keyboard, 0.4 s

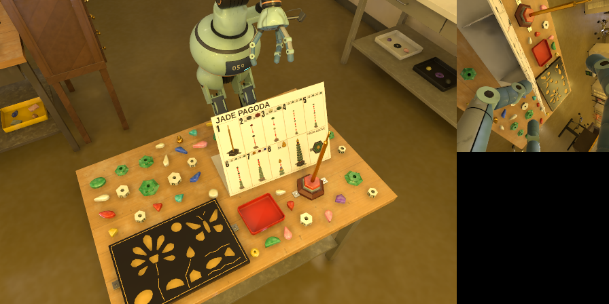R 137 649 863, 9 79 -60, -52 -48 -71, 85, tips 0 -10 147, 66 39 147, -56 33 147. Base. Camera 1029, -1 79 61, 100 2 0

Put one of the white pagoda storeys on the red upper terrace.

B 30 -46 0.1
